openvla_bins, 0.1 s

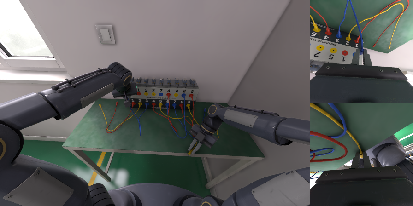R 187 236 517, -44 86 26, 65 50 -57, 10. L -155 -31 582, -12 32 94, -97 15 -18, 11. Base. Camera 1334, 0 -75 -66

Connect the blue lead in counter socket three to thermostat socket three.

128 128 128 128 128 128 1 128 123 132 131 139 138 0 128 128 128
